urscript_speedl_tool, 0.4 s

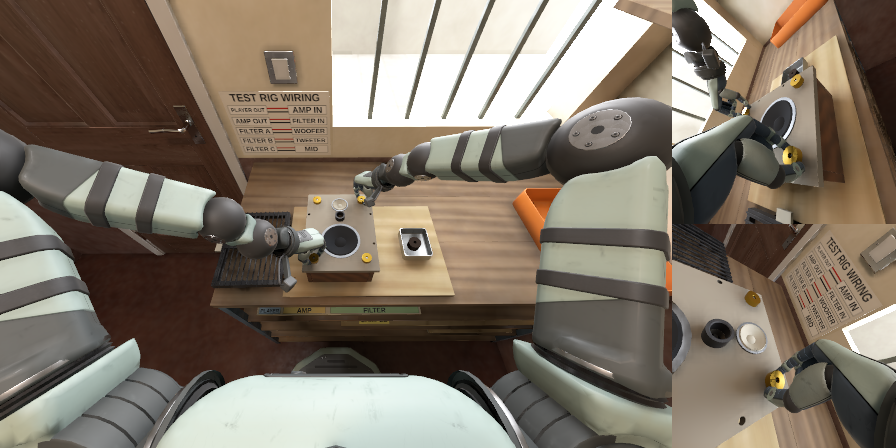R 78 511 448, 0 100 0, -58 0 82, 10, tips 13 23 104, 13 55 106, 5 37 54, -9 35 49. L -57 513 254, -1 100 0, -77 0 -63, 11, tips 14 -23 104, 13 -55 105, 6 -38 54, -8 -35 48. Base. Head 0 55. Camera 636, 0 82 57, 100 0 0

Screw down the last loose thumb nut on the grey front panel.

speedl(in_tool([0.002, 0.001, 0.001, 0.00, 0.00, 1.87]), a=5) # right
rq_move(255) # right
set_thumb([0.000, 0.003, -0.002]) # right
set_index([-0.001, 0.003, 0.000]) # right
set_middle([0.000, 0.003, -0.001]) # right
set_ring([0.000, 0.002, -0.002]) # right
speedl(in_tool([0.002, -0.001, -0.002, 0.01, -0.02, 1.87]), a=5) # left
rq_move(255) # left
set_thumb([0.000, -0.004, -0.001]) # left
set_index([-0.001, 0.007, -0.001]) # left
set_middle([0.000, 0.000, 0.000]) # left
set_ring([-0.003, -0.002, 0.000]) # left
set_base([0.000, 0.000, 0.000])
set_head([0.00, 0.00])
